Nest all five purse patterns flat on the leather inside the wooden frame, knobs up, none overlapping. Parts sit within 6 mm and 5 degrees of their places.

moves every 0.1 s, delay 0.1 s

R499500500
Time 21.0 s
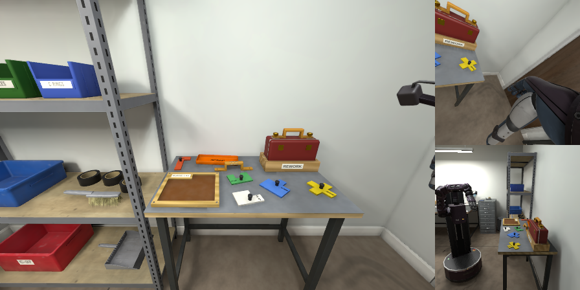C522 R594536308500600500582500557081t513490603i518589604m503590605r489590602l476588586e564502228 E556522

hold
Ri501500500r500491501l500498501
Rm501500500r500464495l502480506
Ri502500500m502500500r502446473l505455497
Rr502455456l506448474
Rl504465460
hold
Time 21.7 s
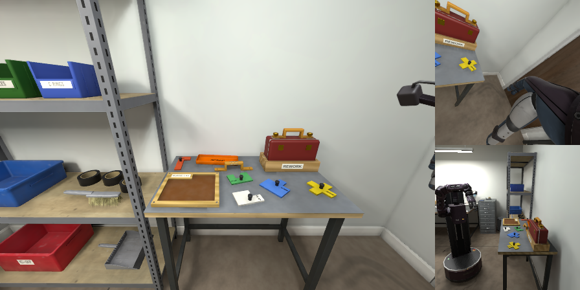C522 R594536308500600500582500557081t513490603i520589604m505590605r491534570l481537576e564502228 E556522

Rl500499486
Rr500500498l501500498
R499497500r500500498l500500498
R499491500l501500498e500492500
R499484500r500500498e500484500
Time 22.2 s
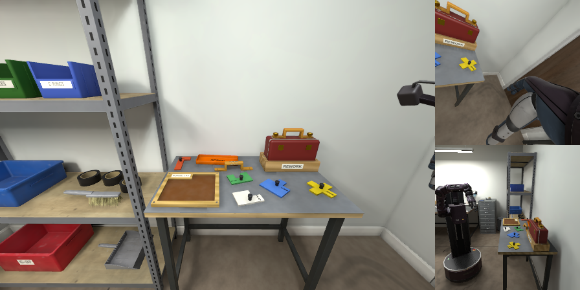C522 R594535308500600500582500557081t513489603i520589604m505590605r491533558l482532552e564501228 E556522

R498477500r500500498l500500499e500478500
R499472500e499477501
R499472500e499477501
R499476501e499478501
R499478501e500478500
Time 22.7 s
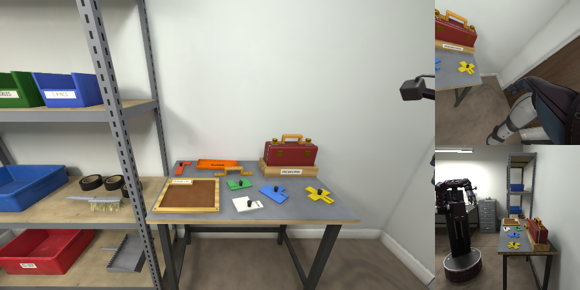C522 R594534308500600500582500557081t513489603i520589604m505590605r491533556l482532550e564502228 E556522

R499478500e500477500
R499477500e500477500
R499478500e500478500
R499479500e501478500
R499481500e501478499
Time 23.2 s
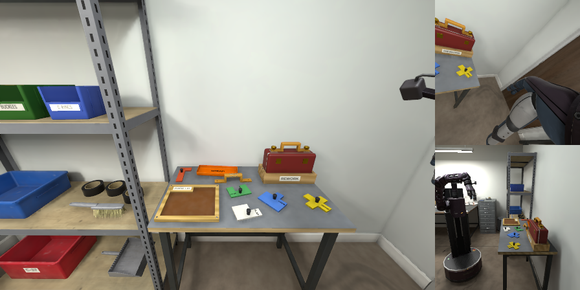C522 R594534308500600500582500557081t513489603i520589604m505590605r491533556l482532550e564501228 E556522

R499485500e501479499
hold
hold
hold
hold
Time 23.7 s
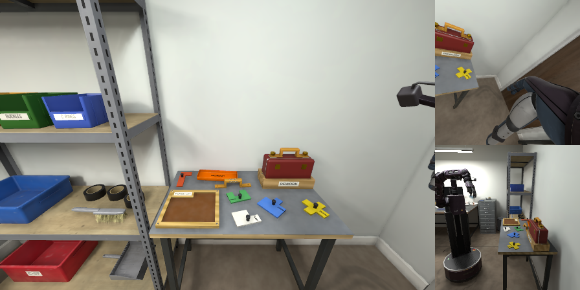C522 R594536308500600500582500557081t513489603i520589604m505590605r491533556l482532550e564502228 E556522

hold
R500502496t500505501i500493501m500494500
R502506490t500512501i500485501m500488500
R506513481t500511501m500488500
R509519473t500513500i500489500m500488500e519500470
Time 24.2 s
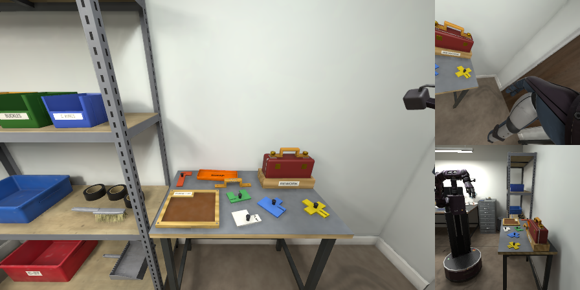C522 R595538305500600500582500557071t513497605i520578606m505582605r491533556l482532550e565501225 E556522

R512524464t500512500i500490500m500488500e522502462
R514528459t500511500i500495500m500490500e522504458
R514530457t500506500i500496500m500495500e523510456
R514531457t500504500i500498500e522513457
R515532456t501513498i500493499m500494498r500500498l500501498e523519456
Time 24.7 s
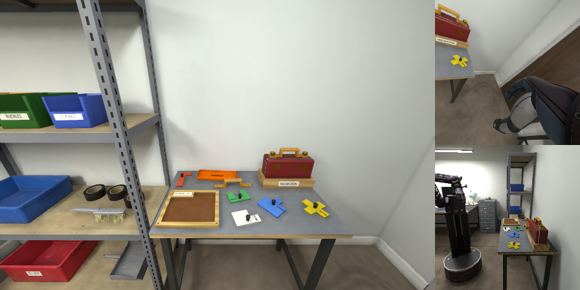C522 R603553284500600500582500557044t513511605i520568605m505568605r491533556l482532550e577504203 E556522

R515531457t500503500i500498500m500497500r500501499l500501500e522522457
R514531457t500498500m500499500e522528457
R514531457i500503500e519530457
R514530458e514531458
R514529460i500501500e512534459
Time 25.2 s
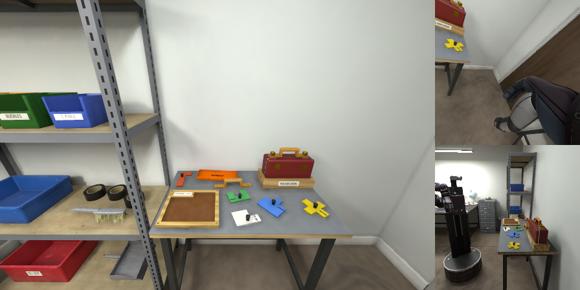C521 R610569262500600500582500557041t513513604i520566605m505566605r491534555l482533550e587518181 E556522

R512525465l501499500e508532465
R510520472
R506514481
R503509488
R501504494
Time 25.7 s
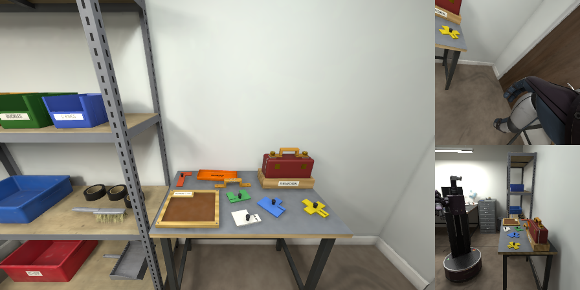C521 R615578250500600500582500557042t513512604i520567605m505566605r492534555l482532550e589529169 E556522

hold
hold
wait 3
R498499501
hold
hold
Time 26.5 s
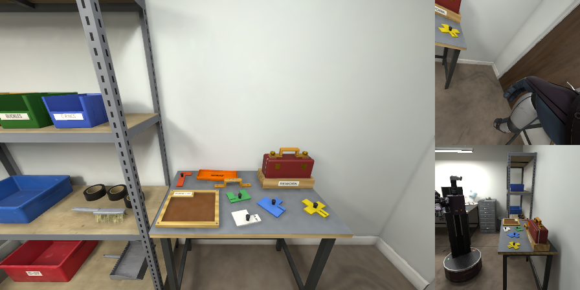C521 R615578249500600500582500557042t513512604i520567605m505566605r492534555l482532550e589529168 E556522

R499499501
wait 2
B501501502
B503503509
B507507518
B510512528
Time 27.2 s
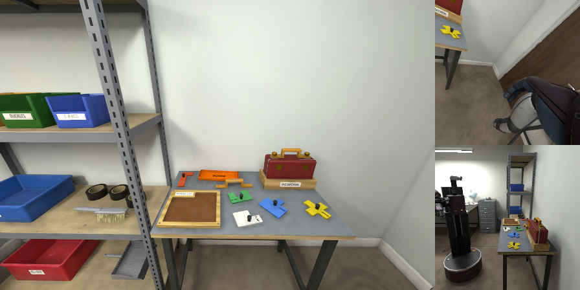C521 R615578249500600500582500557042t513512604i520567605m505566605r492534555l482532550e589529169 E556522

B514516537
B517520546
B520523554
B522526562
B524529568
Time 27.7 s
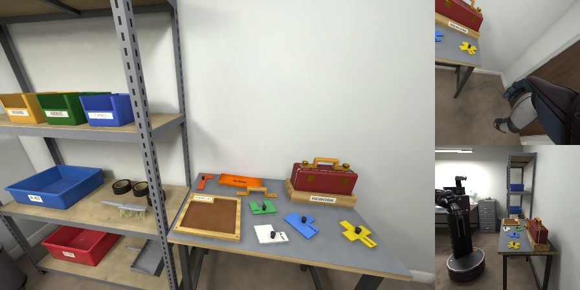C521 R615578249500600500582500557042t513512604i520567605m505566605r492534555l482532550e587529164 E556522

B525531572
B526533576
B528534580
B528535581
B528536582
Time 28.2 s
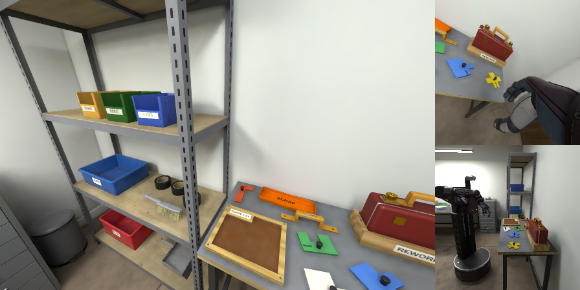C521 R615578249500600500582500557042t513512604i520567605m505566605r492534555l482532550e587529163 E556522

B528536582
B529535582
B527533577
B525531573
B524530569
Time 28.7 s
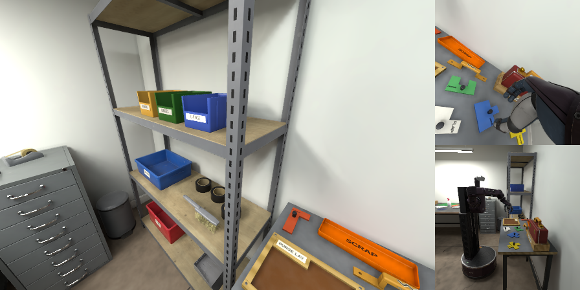C522 R615578249500600500582500557042t513512604i520567605m505566605r492534555l482532550e588529168 E556522

B523527564
B520524556
B517520549
B515517540
B512513531
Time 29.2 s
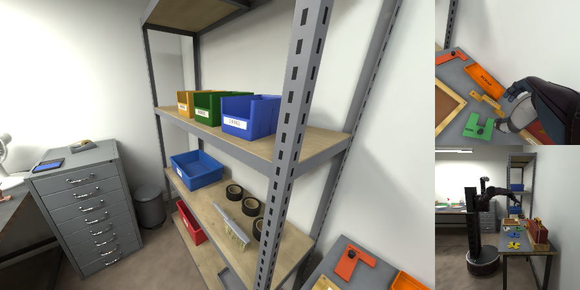C522 R615578249500600500582500557042t513512604i520567605m505566605r492534555l482532550e588529165 E556522

B508509522
B504505512
hold
hold
hold
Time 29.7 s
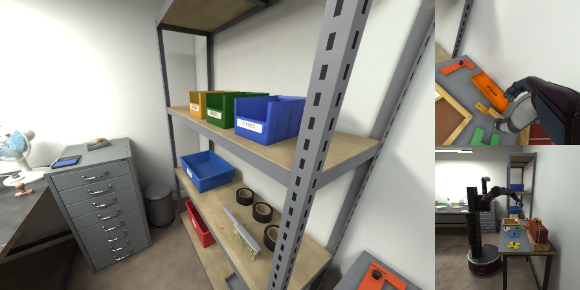C522 R615578249500600500582500557042t513512604i520567605m505566605r492534555l482532550e589529168 E556522

hold
hold
E495502
E477509
E450521
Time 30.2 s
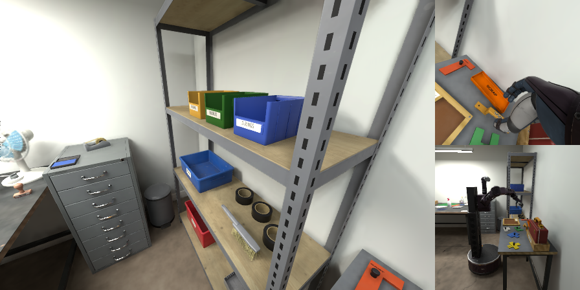C522 R615578250500600500582500558042t513512604i520567605m505566605r492534555l482532550e589529169 E555522

E417534
E388546
E364556
E348562
E341565
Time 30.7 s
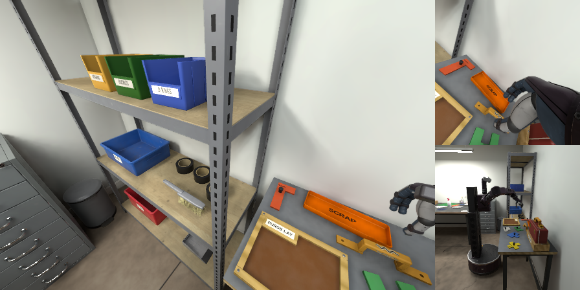C534 R589573306500600500543500590042t513512604i520567605m505566605r492534555l482532550e607524222 E526534

E345564
E356559
E377551
E405539
E440525
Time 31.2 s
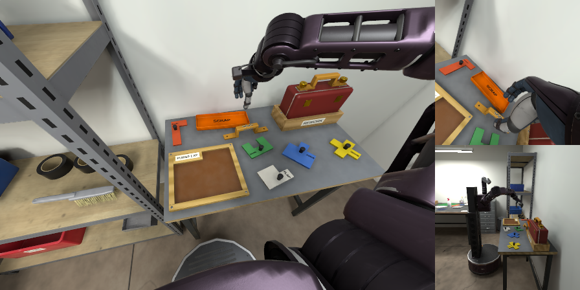C552 R510567351500600500468500595042t513512604i520567605m505566605r492534555l482532550e581518303 E481552

hold
hold
hold
hold
hold
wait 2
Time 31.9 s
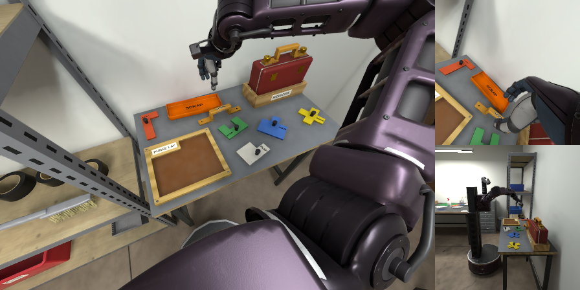C556 R492566352500600500454500589042t513512604i520567605m505566605r492534555l482532550e569517316 E473556

hold
R498500497498500501500
R495502494495501504500
R493503490492501506500
R490503486489501508500e502502500
R487502483486502511500e501502500
R485500480483503513500e503503500
